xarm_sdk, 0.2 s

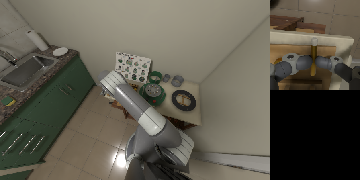R 440 557 838, 0 3 -100, 3 100 3, 4, tips 0 -17 158, 30 102 174, 0 10 160, -30 94 176. Base. Camera 8 173 1709, 53 12 -84, 23 -97 0
arm.set_servo_cartesian([439.6, 557.3, 837.6, 178.5, 0.1, 178.1])
arm.set_gripper_position(22)
arm.move_thumb(0.0, -17.0, 157.8)
arm.move_index(30.3, 102.1, 173.9)
arm.move_middle(0.0, 10.3, 160.1)
arm.move_ring(-30.3, 94.4, 176.4)
base.move(0.0, 0.0, 0.0)

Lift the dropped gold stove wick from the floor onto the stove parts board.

arm.set_servo_cartesian([440.0, 556.7, 837.2, 178.3, 0.2, 178.1])
arm.set_gripper_position(0)
arm.move_thumb(0.0, -12.3, 155.4)
arm.move_index(30.3, 108.0, 169.5)
arm.move_middle(0.0, 2.4, 155.9)
arm.move_ring(-30.3, 94.1, 176.5)
base.move(-0.1, 0.0, 0.0)
